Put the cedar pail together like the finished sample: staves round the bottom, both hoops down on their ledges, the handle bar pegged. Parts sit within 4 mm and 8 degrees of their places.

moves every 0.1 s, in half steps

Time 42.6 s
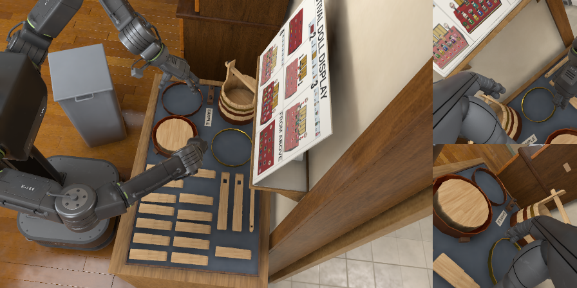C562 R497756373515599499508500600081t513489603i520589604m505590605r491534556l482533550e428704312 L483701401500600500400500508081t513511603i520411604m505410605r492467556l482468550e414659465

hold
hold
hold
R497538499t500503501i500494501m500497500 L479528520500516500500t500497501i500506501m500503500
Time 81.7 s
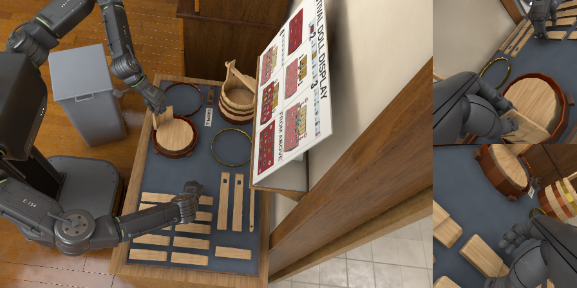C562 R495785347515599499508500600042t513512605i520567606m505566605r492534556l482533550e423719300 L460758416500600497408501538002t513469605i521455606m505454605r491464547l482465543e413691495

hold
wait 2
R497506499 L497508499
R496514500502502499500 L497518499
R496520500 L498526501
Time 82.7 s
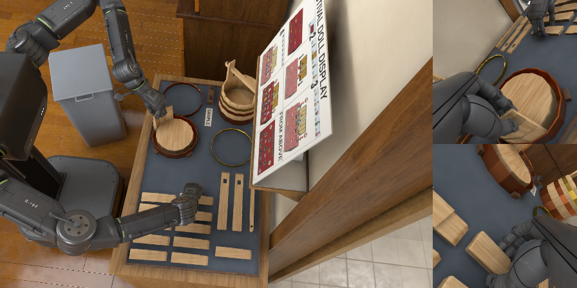C562 R495789347516599499509499600033t513517605i520562606m505562605r492534556l482533550e423722301 L460763417500600497408501539005t513471605i521454606m506452605r491464547l482465543e414694495

Rt500503500i500495500m500496500 Lt500502500i500498500m500498500
Rt500504500i500495500r499500500 Lt500502500i500498500m500497500
Rt500499500i500501500m500501500 L497494499t500505500i499494500m500494500r500501501l500501501
Rt500505499i500500499m500500499 L501476497498498501500t500507499i499489500m500492500r500500503l500500502e498480496
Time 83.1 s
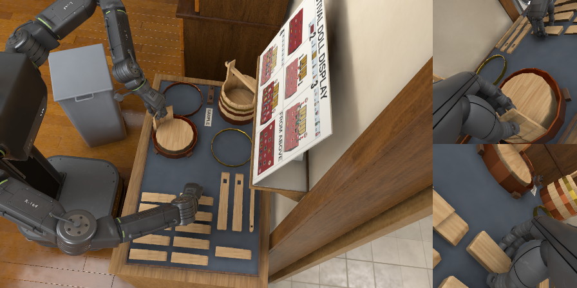C562 R495789347516599499509499600030t513518605i520560605m505560605r491534555l482533550e423722301 L460763416500600496408501539013t513475605i520450606m506448605r491464548l482465543e414694495

R496494500t500510498i500497499m500497499r500500498l500501498 L506454490496494506500t500504499i499492499m500495500r500502505l500501503e500470491
R492476502498498496500t501512497i499494499m500494498l501500498 L520440477494488514500i500496499r500501503e512460474
R488454504498494492500r500500498l501501498e495464480 L531438460489480523500r500502503l501502504e526460458
R477438512495486480500t501511498i499493499m499493498r500500498l501501498 L545442442486472534500r500501503e544462436
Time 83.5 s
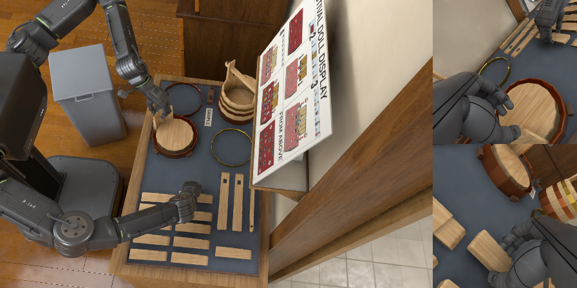C562 R494785348518598499507500600027t513521604i520560605m506560605r491534553l482533548e422719299 L463754412491599492405494532021t513477604i520444605m506444605r492466553l482467548e415689491

R463430521493478468500r500500498 L556444428481466543500l501501503e553468422
R446426531488468454500i500494499m500494499r500500498l500500498 L563446420478462546500r500500502
R436426538487462446500m500495499r500500498l500500498 L564448417476460550500l500500501
R431426541486458440500 L563448415475458548500i500501500
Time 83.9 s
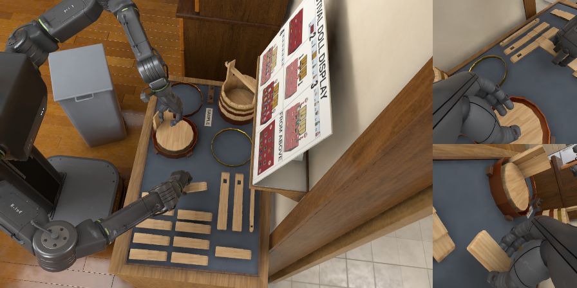C562 R487773353543590497490508599027t513520604i520559605m505559605r491534551l482534545e417708290 L473746399468592476405470513021t513477604i520444605m506444605r492467555l482467550e424685478

R430426544485456438500r500500498l500500498 L564450417476458550500
R430426544485454438500e464434469 L560456419477460547500
R432428543485454438500r500501498l500501498 L554462420478462545500
R432428543485456438500 L533480423480468537500
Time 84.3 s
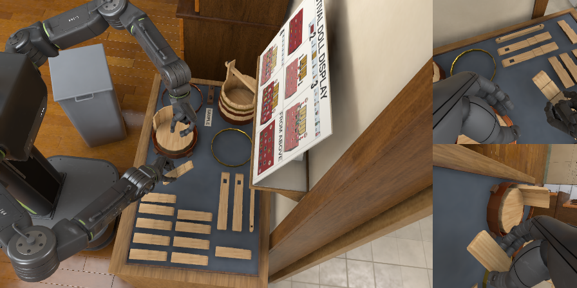C562 R477761360572569505471524593027t513520604i520559605m505559605r492535548l482534543e411697284 L483738385452576457416446498021t513477604i520445605m506444605r492466555l482467550e432687463

R436432541486458440500 L516498429486474530500
R453450530490470458500 L503506452491484518500
Rr500501499 L498506474
R490490507498492492500
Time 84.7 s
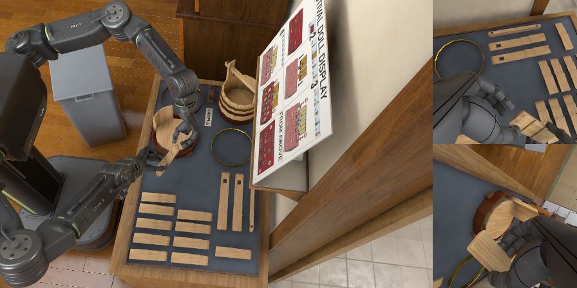C562 R471752364584552514464536586027t513520604i520559605m505559605r492535548l482535543e407692281 L484738376449569449422437493021t513477604i520445605m506444605r492466555l482467550e436690454

hold
hold
R496500502
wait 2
L497498504
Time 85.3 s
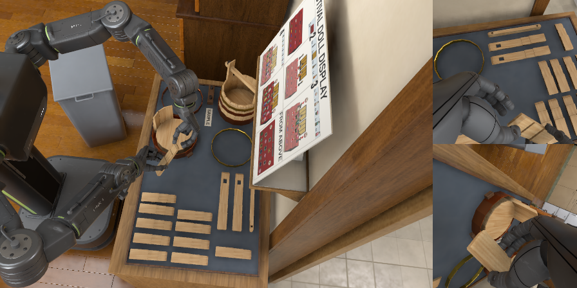C562 R470752365585551515463536585027t513520604i520559605m505559605r492536547l482535543e406692281 L484738376449569448422437493021t513477604i520445605m506444605r492466555l482467550e436691454

hold
hold
hold
L493506495e501496493
L488514490500502500500
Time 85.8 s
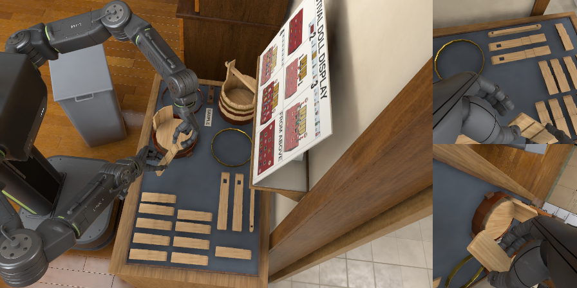C562 R470752365585551515463536585027t513520604i520559605m505559605r492536547l482535543e407692281 L484739376449569448422437493021t513477604i520445605m506444605r492466555l482467550e436690454

L483520484
L483520484498504501500t500498500i500503500m500503500
L487516487t500496500i500505500m500505500
L489510492t500496500i500505500
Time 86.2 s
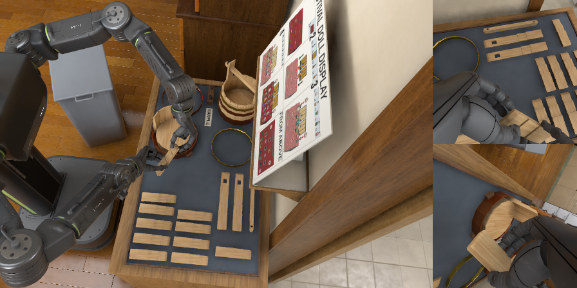C562 R470752364585551515463536585027t513520604i520559605m505559605r492536547l482535543e407692281 L482742374448568449423437495016t513476604i520447605m506447605r492466555l482467550e436691453

L494504496500500500500t500496500i500505500m500505500
Lt500496500i500505500m500505500
Lt500496500i500506500m500505500
Lt500496500i500506500m500505500
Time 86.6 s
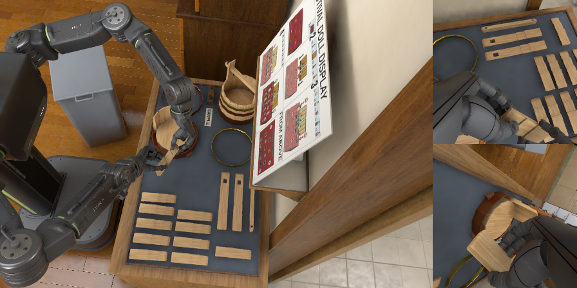C562 R470752365585551515463536585027t513520604i520559605m505559605r492536547l482535543e407692281 L481743373448568449423437495006t513471604i520453606m506453605r492466555l482467550e436691453

Lt500501500i500503500m500505500
Rt501509498i499496499m500496499 Lt500497499i499503499m499501499
Rt500503500i500499500m500499500 Lt501491497i499504498m499502498r500500499l500499499
Rt500499500i500501500m500501500 Lt501486495i499505497m499503497r500500497l501500498
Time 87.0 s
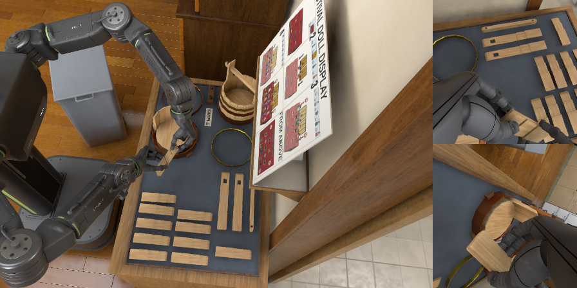C562 R470752365585551515463536585027t513520605i520559605m505560605r492536547l482535543e407692281 L481743373448568449423437495004t513471604i520455606m505455605r492466555l482467550e436691453

Rt500499500i500501500m500501500 Ll501500498
Rt500498500i500502500m500502500 Lt501488496i498507497m500505498l501500498
Rt500498500i500502500m500502500 Lr500500498l500500498
Rt500494500i500505500m500505500r500499501l500500501 Lr500500498l500500498
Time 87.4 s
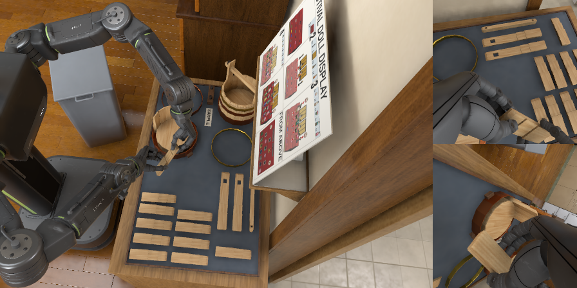C562 R470752365585551515463536585032t513518605i520562605m505562605r492536547l482535543e407692281 L481743373448568449423437495003t513470604i520455605m505454605r492467552l483467547e436691453

Rt500494500i500505500m500505500r500499504 Lr500500498l500500498
Rr500499503l500499503
Rr500499506l501497504 Lr500500498l500499498
Rl501498505
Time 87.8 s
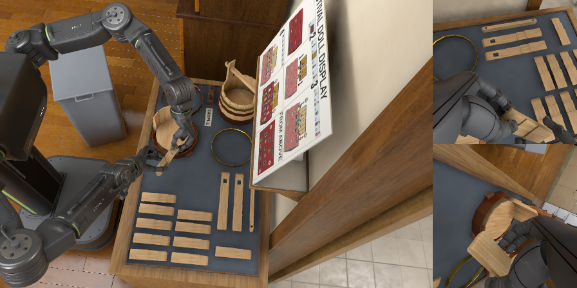C562 R470752365585551515463536585042t513512605i520566605m505567606r492534551l482533546e407692281 L481743373448568449423437495003t513470604i520455605m505454605r492467550l482467545e436691453

hold
Rr500500502l500500502 Lr500499499l500499499
Rl500500501
R491496500l500500501
R463480494501502502500
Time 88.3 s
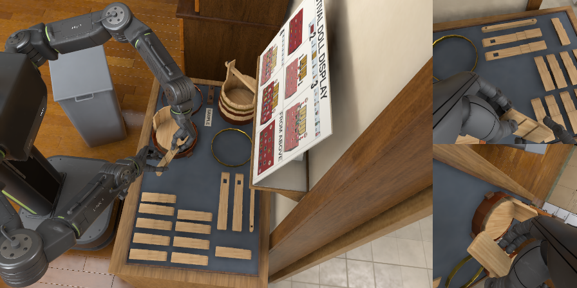C562 R470752364585551515463536585043t513512605i520566605m505567606r492534555l482532549e406692281 L481743373448568449423437495003t513470604i520455605m505454605r492466548l482465543e436691453

R433464487503504505500 L494500505503502496500r500499499
R428466480503510514500 L472500525513508482500
R441480476506518526500t500503500i500498500m500498500 L445500547525516465500
R473508473508528543500t500505499m500497499 L427500568532522453500
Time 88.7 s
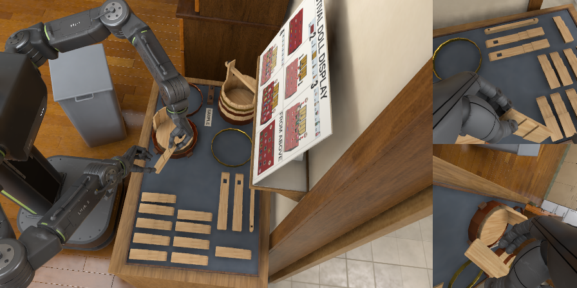C562 R460748361582557512465532588042t513512605i520566605m505567606r492534556l482532550e400691275 L478743377452575455417444494003t513470604i520455605m505454605r492465547l482465543e434688456

R502532472512536555500t500502500m500498500 L419502576536524446500e450422561
R521548470513540563500 L418504577538524445500r499499499e447422551
R530556467515542566500 L418506577539526445500e446428540
R531556464515542566500 L420508573539524447500e450440534
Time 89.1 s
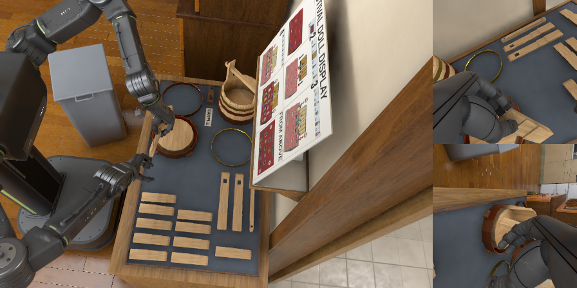C562 R462755356560580502477516596038t513514605i520565605m505565605r492534556l482532550e402692276 L466745390474594478404473497003t513470604i520455605m505454605r491464547l482465543e426675466

R531558464515544566500 L427512572536524451500e458454528
R529564468513540563500 L444516568530518461500e470476529
R527574473512536556500 L464522563521514471500e484504535
R521592479509526540500 L489530555e498534541
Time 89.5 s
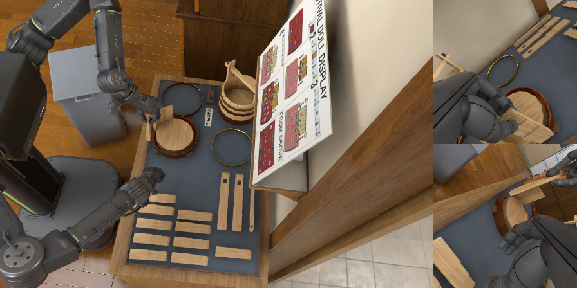C562 R466767350527596499496503600038t513514605i520565605m505565605r492534556l482532550e407699279 L457747402497600497400497506003t513470604i520455605m505454605r491464547l482465543e420670472

R513602487506518526500 L504534545e506552544
R505580493 L509526531e507544532
L504514518502500499500e504526518
R497516499
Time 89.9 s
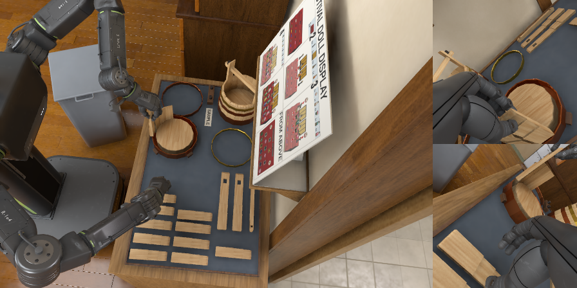C562 R468780348515599500504500600038t513514605i520565605m505565605r492534556l482532550e410707281 L458752408500600499400500508003t513470604i520455605m505454605r491464547l482465543e420676478

hold
hold
hold
hold
hold
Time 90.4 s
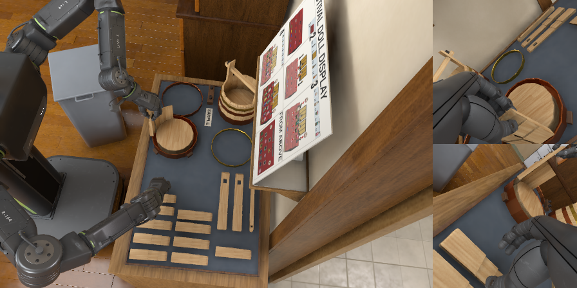C562 R467781348516599500504500600038t513514605i520565605m505565605r492534556l482532550e410707281 L458752408500600500400500508003t513470604i520455605m505454605r491464547l482465543e420677478

R498496501 L499498498
hold
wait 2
L498500501
R498502501 L499502503502498499500
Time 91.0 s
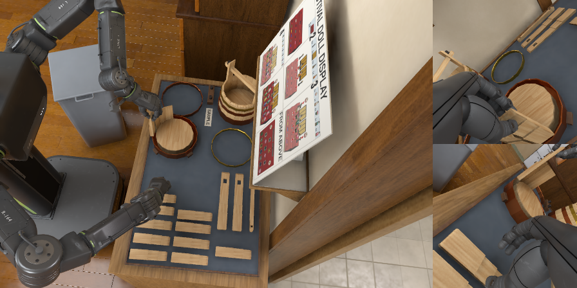C562 R467781348516599500504500600038t513514605i520565605m505565605r492534556l482532550e410707281 L458752408500600500400500508003t513470604i520455605m505454605r491464547l482465543e420677478

R498508501 L499504507503498496500
R500512500 L500506509504496496500
R500512500 L498508510504496496500
R500512500 L497510508504498496500
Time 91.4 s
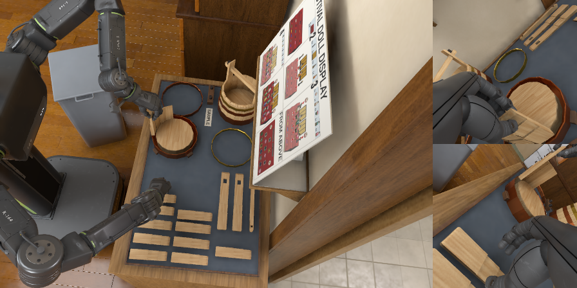C562 R468782348516599500504500600038t513514605i520565605m505565605r492534556l482532550e410708282 L458753409502600502400502506003t513470604i520455605m505454605r491464547l482465543e421677477

R497512499 L498512505
R497512499 L497512504
R497512499 L497512504
R498508501 L496512502
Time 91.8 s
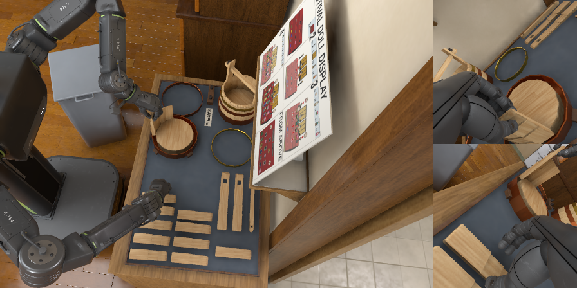C562 R468785348516599500504500600038t513514605i520565605m505565605r492534556l482532550e410710282 L458755409503600503400503506003t513470604i520455605m505454605r491464547l482465543e422678477

R498504501 L498512501
L498512501m499506497
L498512501500498500500
hold
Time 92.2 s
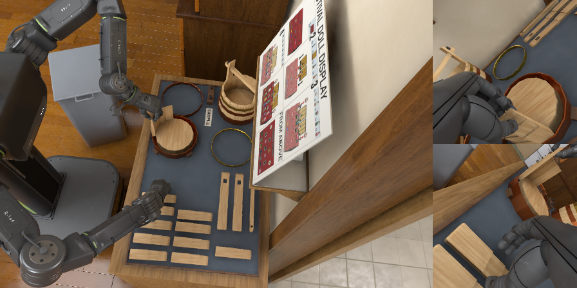C562 R468785348516599500504500600038t513514605i520565605m505565605r492534556l482532550e411710282 L458757410503600503400503505003t513470604i520455605m505455605r491464547l482465543e423679477

L498504501
hold
hold
hold
R498508501 L498510501
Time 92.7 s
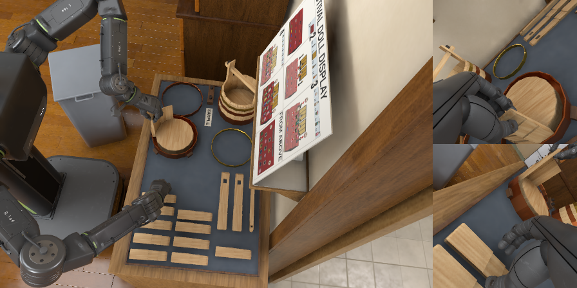C562 R468785348516599500504500600038t513514605i520565605m505565605r492534556l482532550e411710282 L458758410503600503400503505003t513470604i520455605m505455605r491464547l482465543e423680476

R498518501498498501500 L498520501
R497522504 L498528501
R498518505t500503500i500497500m500497500 L498530501t501491498i499505499m500505498
R498512505500500500500t500505500i500495500m500495500 L498522501t500497499i500502499m500502499
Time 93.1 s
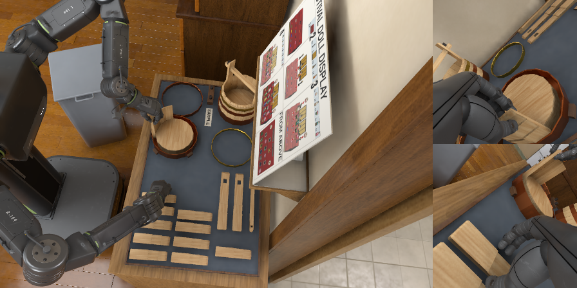C562 R468788348515599499503501600037t513515605i520564605m505564606r492534556l482532550e411712283 L458762410503600503400503505003t512470604i520455606m505455605r491464547l482465543e424682476

Ri500494500m500494500 L498514501t500501500i500499500m500499500
R498502501t500505500i500494500m500494500 Li500498500m500498500
Rt500502500i500495500m500497500 Lt500501500i500498500m500498500
Rt500505499i500498499m500498499 Lt500502500i500497500m500498500
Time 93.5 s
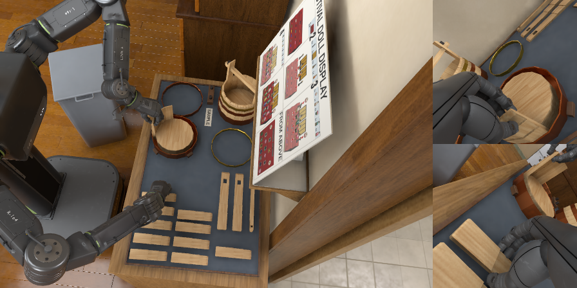C562 R468789349515599499503500600028t513518605i520558606m505559606r492534556l482532550e412713283 L458764410503600503400503505007t512472604i520453606m505453605r491464547l482465543e425684476

Rt500510498i499497499m500496498r500500498l500501498 L498496501t500506500i500493500m500493500r500501501l500500501e498492496
Rt501513497i499495499m500495498l501500498 L501476497499500503500i500492500m500492500l500501503
R498496501i499495499r500500497l501500498 L506456495496500506500t500503500r500501505
R499480503498498496500t501513497i499493498m500493498l501500498 L521446483489496514500r500501504l501501504
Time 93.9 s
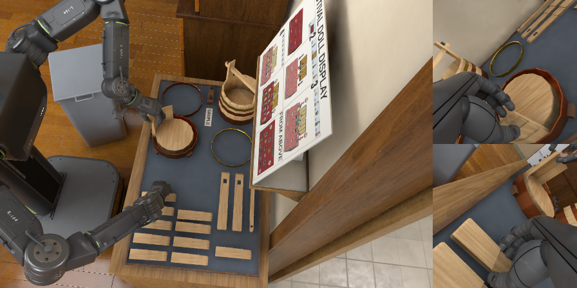C562 R468789349515599499503500600027t513520604i520558606m505559605r492534553l483533548e412713283 L458761409502600502400502505019t512477604i520446605m505445605r491465549l481466545e424681476

R499460507498496492500t501512497r500500498e500470500 L535450471483492524500e494486501
R499442516495488485500r500500498l500500498 L552456456475488535500m501500500r500500504l500500502e507494483
R499436525491480473500 L563462446469486545500r500500504e520508472
R503434537488472462500t501513497r500500498l500500498 L571466440462484550500i499500500r500501502l500500501e530522465
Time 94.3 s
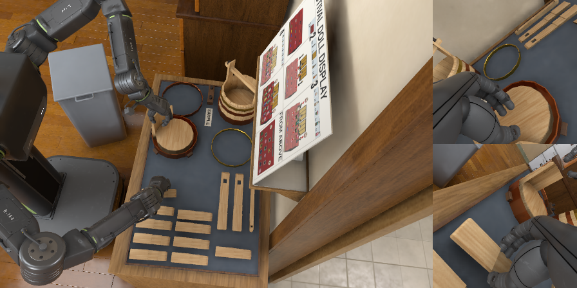C562 R468782351523597498498503600026t513519604i520558605m506558605r492534551l482533546e411707283 L465754403484598490401484500020t512477604i520445606m505444605r491466554l481467548e424679474

R504434545485466452500 L573470437461482553500r500500501
R504432549483460448500r500500498 L575470436459482552500r500500501l501500501
R504432552482458446500 L573472437459482552500
R505432551481458445500 L567476437461484551500
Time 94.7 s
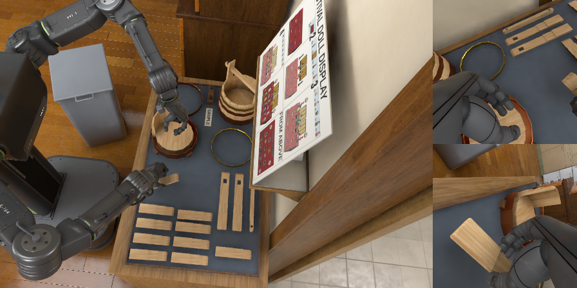C562 R470770358550587497480515597026t513519604i520558605m506558605r492534549l482533544e412697285 L477748392458585467411455497020t512477604i520445606m506444605r491466555l482467549e431687467

R505434551481458445500r500501499l500501499 L558484437464484549500l500501501
R504436549483458444500e504448527 L536500437469486540500
R505438547485460447500 L514512439476488532500
R501456533488472462500 L501514457485492519500
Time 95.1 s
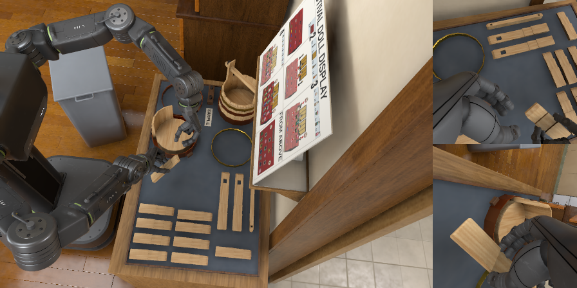C562 R472759366575567504465534588026t513519604i520558605m506558605r492534548l482534543e413688289 L485747381442564449425434501020t512477604i520445606m506444605r491466556l482468550e437696456

R499474521i500494499r499501499l500501500
hold
hold
hold
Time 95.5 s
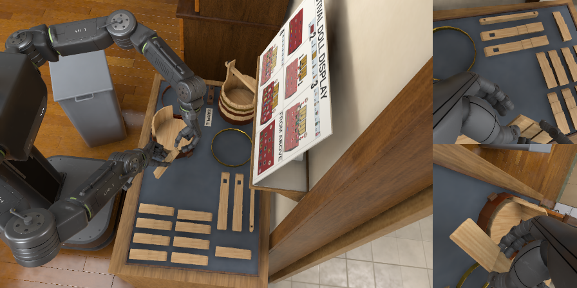C562 R473756369580560507463540584026t513519604i521558605m506559605r491535548l482535543e413687291 L485748378441560446428431501020t512477604i520445606m506444605r491466556l482468550e437699454

hold
L491504496
L484510490497498499500
L478516487
L477516485495498498500t500497500i500503500m500503500
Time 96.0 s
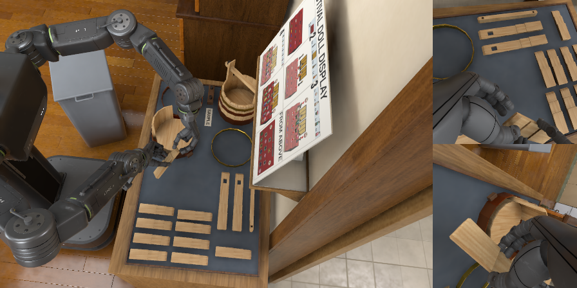C562 R473756369580560507463540584026t513519604i521558605m506559605r491535548l482535543e413687291 L483749376442560445428431501020t512477604i520445606m506444605r491466556l482468550e437699454

L481512489t500495500i500506500m500505500
L487508493m500505500
Lt500496500i500506500m500505500
Lt500496500i500506500m500505500
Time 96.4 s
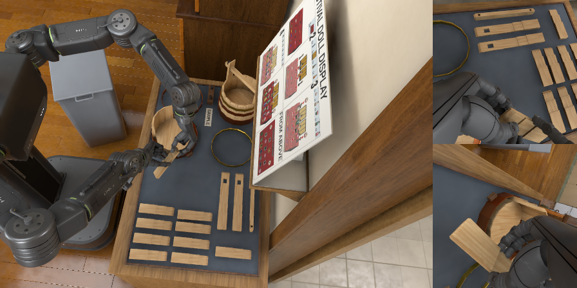C562 R473756369580560507463540584026t513519604i521558605m506559605r491535548l482535543e413687291 L481751375442559444427431502009t512472604i520451606m506450605r491466556l482468550e437700456

Lt500496500i500506500m500505500
Lt500496500i500506499m500506500
Lt500499500i500503499m500502500
Rt501510498i499495499m499495498r500501499 Lt501494498i499504498m499502498r500500499l501500499
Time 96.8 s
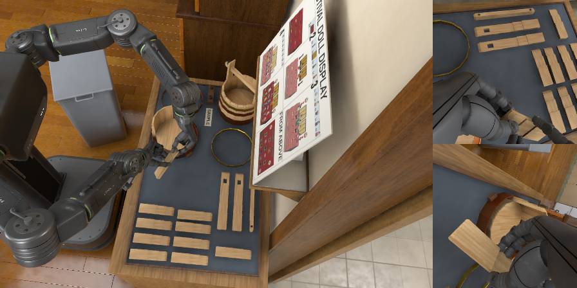C562 R473756369580560507463540584026t513519604i521558605m506559605r491535548l482535543e413687290 L481751375442559444427431502004t512471605i520455606m506454606r491466556l482468550e437700456

Rt500503500i500498500m500498500r500501500 Lt501488496i499505498m499503497r500500497l501500498
Rt500499500i500501500m500501500r500499500 Lt502486495i498506498m499504497
Rt500499500i500501500m500501500r500499500 Lm500505498l501500498
Rt500498500i500502500m500502500 Lt501488496i498508497r500500498l501500498
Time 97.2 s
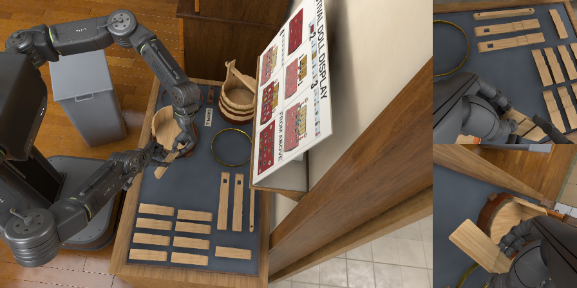C562 R473756369580560507463540584029t513518605i521559606m506560605r491535548l482535543e413687291 L481751375442559444427431502003t513469604i520454606m505454605r491466553l483468548e437700456

Rt500498500i500502500m500502500 L498498501r500500498
Rt500495500i500506500m500506500r500500501l500500501 Lm499506497r500500498l500500498
Rt500495500i500507500m500506500r500498502l500499503
Rr500499505 Lr500500498l500500498
